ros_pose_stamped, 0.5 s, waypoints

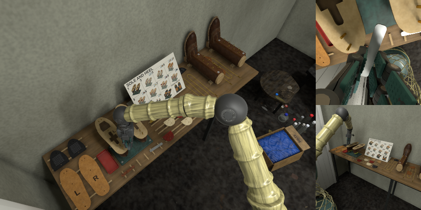R 744 83 222, -15 10 -98, -51 -86 -1, 15. Base. Camera 267 175 1299, 46 -28 -84, -55 -83 -3
pose: {position: {x: 0.7444, y: 0.0827, z: 0.2220}, orientation: {x: -0.961, y: 0.263, z: 0.085, w: 0.027}}
gripper: {position: 0.0152}
base: {forward: 0.0000, left: 0.0000, turn_left: 0.000}

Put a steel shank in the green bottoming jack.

pose: {position: {x: 0.8126, y: 0.1183, z: 0.2117}, orientation: {x: -0.993, y: 0.075, z: 0.086, w: 0.011}}
gripper: {position: 0.0120}
